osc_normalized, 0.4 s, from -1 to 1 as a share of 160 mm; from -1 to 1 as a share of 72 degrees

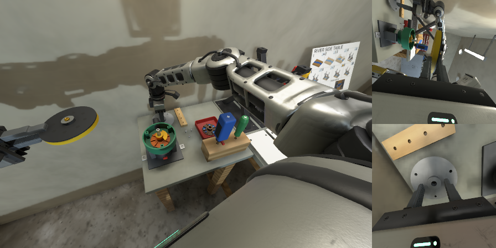R 578 -164 43, 0 0 -100, -95 31 0, 50. L 452 170 260, -8 -100 0, 0 0 100, 13. Base. Head -30 48. Camera 108 -39 502, 58 -33 -74, -50 -87 0

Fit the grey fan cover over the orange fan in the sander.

[0.002, 0.005, -0.077, 0.000, 0.001, -0.007, 0.09, 0.000, 0.000, 0.000, 0.000, 0.000, 0.000, 1.00, 0.000, 0.000, 0.000, 0.000, 0.000]
